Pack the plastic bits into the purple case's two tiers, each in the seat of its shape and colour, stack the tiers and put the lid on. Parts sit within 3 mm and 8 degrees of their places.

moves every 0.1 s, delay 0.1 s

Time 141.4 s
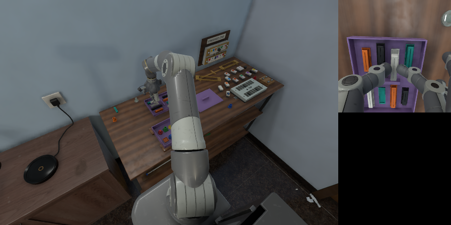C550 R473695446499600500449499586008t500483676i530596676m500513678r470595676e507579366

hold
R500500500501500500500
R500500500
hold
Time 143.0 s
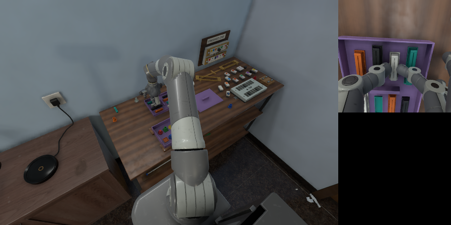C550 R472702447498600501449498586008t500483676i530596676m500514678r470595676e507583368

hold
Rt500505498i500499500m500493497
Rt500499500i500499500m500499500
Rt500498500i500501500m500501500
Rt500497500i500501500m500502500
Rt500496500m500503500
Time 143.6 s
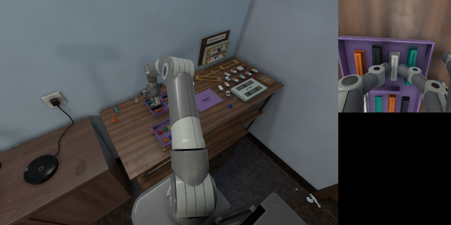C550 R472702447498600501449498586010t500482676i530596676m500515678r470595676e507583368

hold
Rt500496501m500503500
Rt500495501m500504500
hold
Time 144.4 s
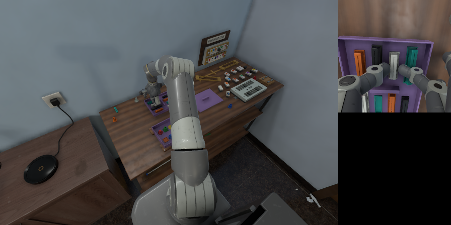C550 R472701447498600501449498586017t500478675i530596676m500518677r470595676e507582368

R500494500t500499501
R500494500t500501501m500500501
Rt500503500i500509495m500499500r500510495
Ri500516491m500499500r500519489
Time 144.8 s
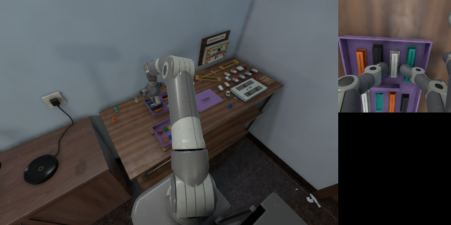C550 R472699446498600501449498586021t500476676i530596676m500520678r470596676e507581367

Ri500521487r500520488
Ri500519487r500518488
Rr500512491
R500496500i500508493r500508493
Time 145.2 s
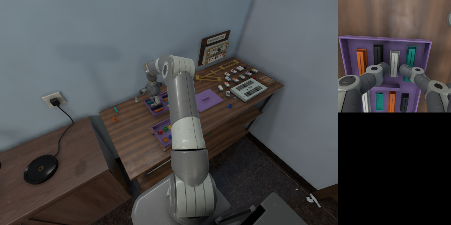C550 R472699446498600501449498586019t500478676i530618663m500520678r470619662e507581367

R500490500
R497483498i500503497r500505496
R492478496i500505496r500503497e501487493
R482478491501500500500t500495500m500505500e498484492
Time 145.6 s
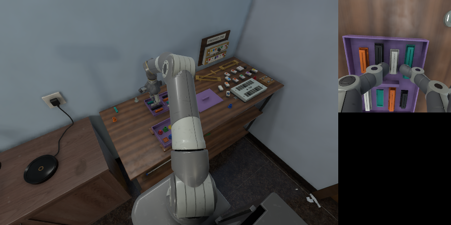C550 R471694446498600501449498586018t500478676i530621661m500520678r470620661e507577365

R473481485501501500500i500504496r500505496e491482489
R463486480501501501500i500501499r500505496
R459491478501501501500
R458495477r500504497
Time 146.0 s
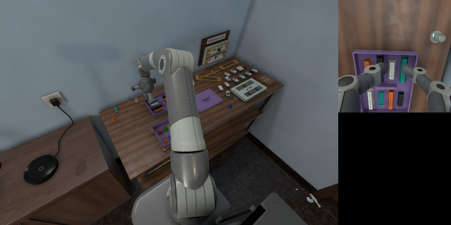C550 R458687439497600503450496586027t500474676i530625656m500524678r470622659e501570361

R458498476501501500500
R457499477502501501500
R456500476502501501500
R457500477
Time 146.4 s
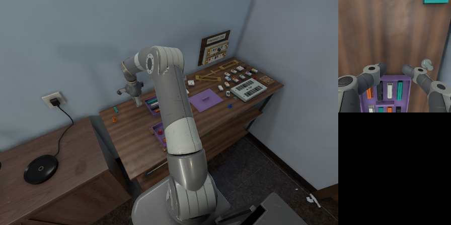C550 R439686429497600505451494587028t500473676i530625657m500524678r470624658e491567357

R457501477501501501500
R457503477502501501500e479501493
R457505476
R460508478501501501500
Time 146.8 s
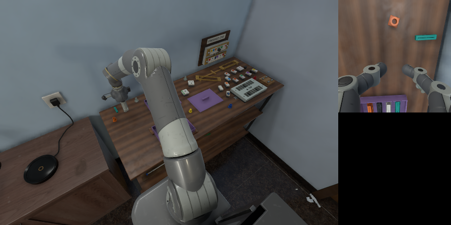C550 R420687419496600508452491587028t500473676i530625657m500524678r470624658e481567353

R465511482502501501500
R475514487
R486516492
R494512496
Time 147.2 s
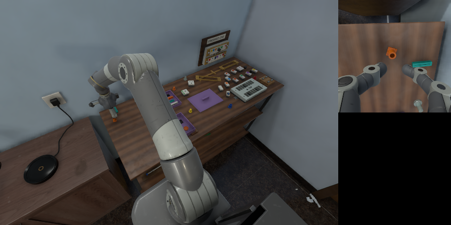C550 R406692412496599509453490588028t500473676i530625657m500524678r470624658e473571352

R498505499
hold
hold
R501507500
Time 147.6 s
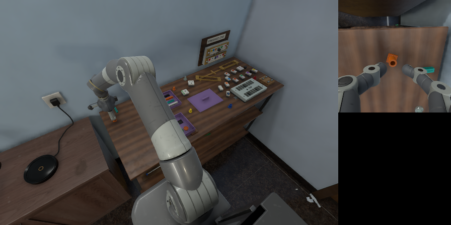C550 R405694411495599510453489588028t500473676i530625657m500524678r470624658e472572352

R501514500
R500516500
R499513500501500501500
R500510499
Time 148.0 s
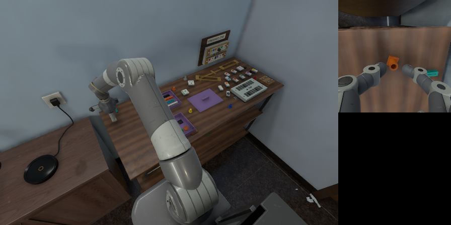C550 R405700411495599510453489588028t500473676i530625657m500524678r470624658e471575353

R501507500t500505500m500496500
Rm500495500
R500501500t500505500m500495500
R500500500t500505500m500495500
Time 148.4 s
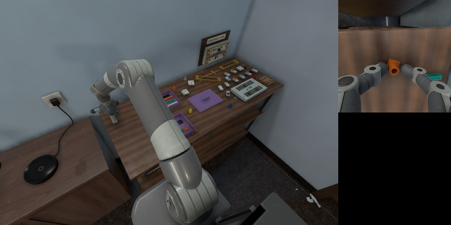C550 R405702411494599510453488588021t500477676i530625657m500521678r470624658e471576353

Rt500505500m500495500
Rt500505500m500495500
Rt500502499i500499501m500497499
Rt500505497i500496504m500491496r500498501
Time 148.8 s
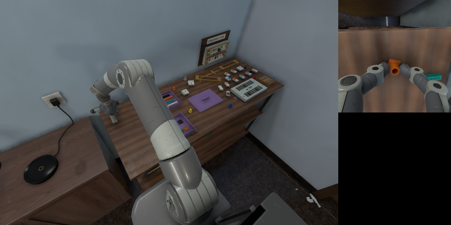C550 R405702411494599510453488588015t500480676i530625657m500518679r470624658e471576353

Rt500508496i500493506m500486494r500494505
Rt500509496i500493506m500486494r500491508
Rt500509497i500492506m500486495r500492506
Ri500492506r500494504
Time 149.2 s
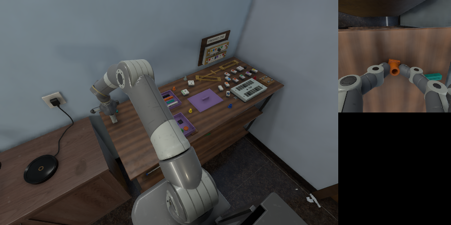C550 R405702411494599510453488588013t500481675i530619662m500517677r470615665e471576353

R500496500i500492506r500495504
R501491500500501500500i500492505r500493504
R502486499500506500500i500492505r500493504
R504482498500511500500i500493504r500495503
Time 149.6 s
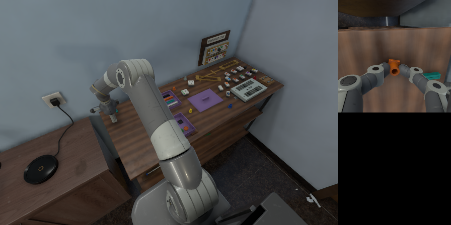C550 R406700411495599510455488589013t500481675i530609669m500516678r470607670e471573352

R509479495500517500500i500492504r500495503
R516477493500523500500r500495503
R524480489500527499500i500494503r500496502
R529484486500528499500i500494503e508474483
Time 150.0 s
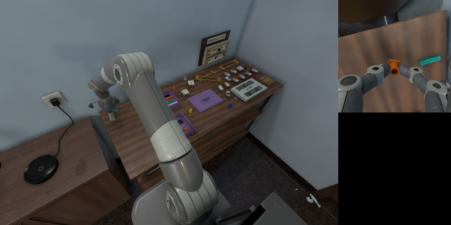C550 R411691409498599512483488598013t500481675i530600674m500516678r470601674e473563346

R532489485500529500500
R535492486500529500500r500498501
R534494485500529499500
R533496485500530499500
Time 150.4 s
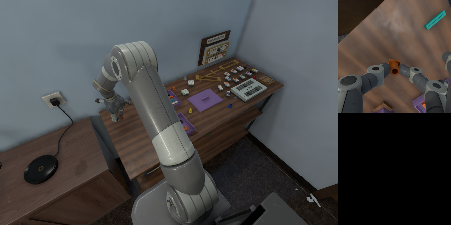C550 R425686402503599512527488596013t500481675i530596676m500516678r470599675e476553338

R533498485500529499500
R535499485500529499500
R535500485500529499500
R533500485500529500500
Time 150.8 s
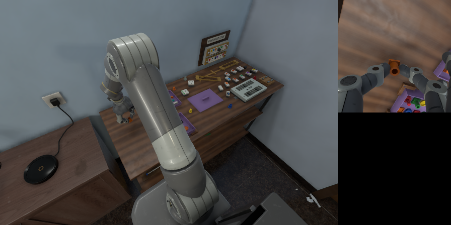C550 R441685395508599510566487574013t500481675i530595676m500516678r470598675e478547332

R534500485500529500500
R534500485499529499500
R534499485499529499500e508492493
R534500485500529499500e509492493
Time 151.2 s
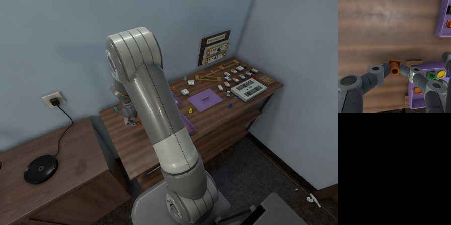C550 R456685389512599505592487538013t500481675i530595676m500516678r470598675e481543327

R535500485500529499500
R534500485500529499500
R534501485500529499500
R535503485499529499500
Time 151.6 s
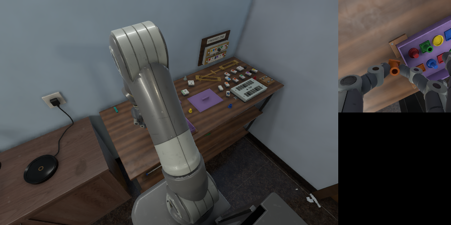C550 R471685382513599500599487494013t500481675i530595676m500516678r470598675e484539324

R534504486499529499500
R533506486499529499500
R529509487500526500500
R524511490500522500500
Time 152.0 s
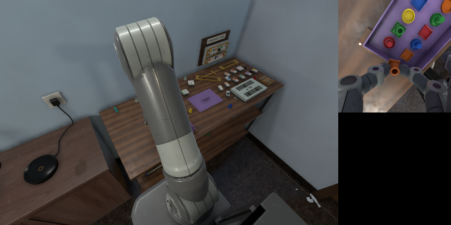C550 R486688375512599493586486452013t500481675i530595676m500516678r470598675e487538324

R516512494500517499500
R509512497499512499500
R503507498500506500500
hold
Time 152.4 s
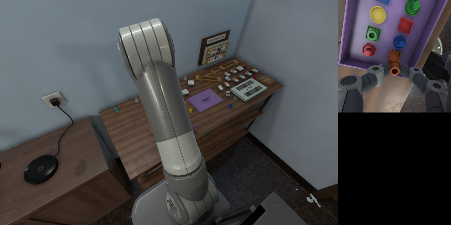C550 R492693372511599490573485433013t500481675i530595676m500516678r470598675e487540327

R500499499500500500500
R500500500
R500502501499501499500
R502509500499506498500
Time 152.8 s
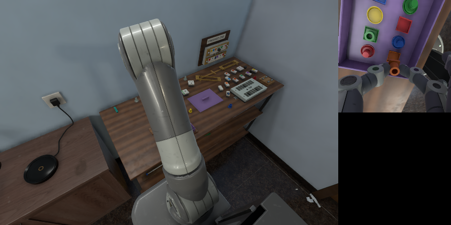C550 R492693372511599490572485432013t500481675i530595676m500516678r470598675e486541328

R503517500498511497500e491513515
R502517500498509497500e493513516
R501514500e495509511
R501509499500501500500
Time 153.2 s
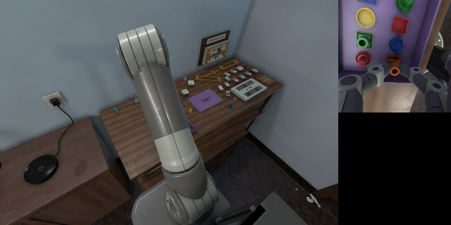C550 R493699372513598486563481425013t500481675i530595676m500516678r470598675e483546333

R500506500t500507498m500490496
R500503501t500502499m500496499
R500502500t500499500m500501500
Rt500498500m500502500
